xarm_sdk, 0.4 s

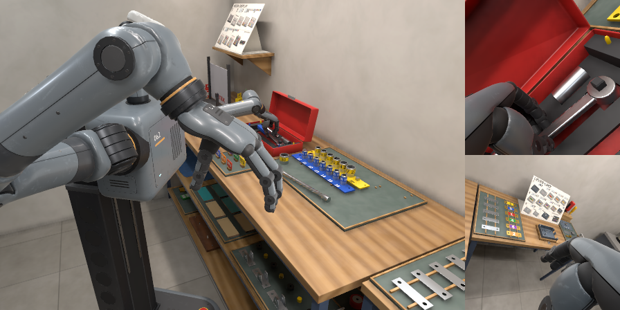R 423 -397 1198, 0 0 -100, 100 0 0, 96, tips 17 -13 122, 29 106 123, 6 107 125, -18 107 121. L 325 732 836, -6 10 -99, -84 -55 -1, 9, tips 17 -36 123, 25 -61 125, 6 -61 124, -14 -42 56. Base. Camera 530 -813 1453, -23 88 -42, 97 24 -2
right.set_servo_cartesian([422.9, -397.2, 1198.2, -179.8, 0.2, 89.8])
right.set_gripper_position(850)
right.move_thumb(16.8, -12.7, 121.9)
right.move_index(29.1, 106.0, 123.5)
right.move_middle(5.6, 107.0, 124.6)
right.move_ring(-18.0, 106.8, 121.1)
left.set_servo_cartesian([324.5, 732.3, 835.6, -179.7, 6.5, -56.7])
left.set_gripper_position(78)
left.move_thumb(17.1, -35.8, 122.9)
left.move_index(24.8, -61.4, 124.7)
left.move_middle(5.6, -60.9, 124.3)
left.move_ring(-13.5, -42.4, 56.2)
base.move(0.0, 0.0, 0.0)

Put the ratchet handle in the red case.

right.set_servo_cartesian([422.6, -398.0, 1198.1, -179.8, 0.1, 89.8])
left.set_servo_cartesian([325.1, 731.6, 830.7, -179.8, 6.6, -56.7])
left.set_gripper_position(0)
left.move_thumb(25.7, -81.8, 93.0)
left.move_index(22.8, -33.0, 110.6)
left.move_middle(5.6, -36.2, 109.3)
left.move_ring(-13.4, -42.5, 56.2)
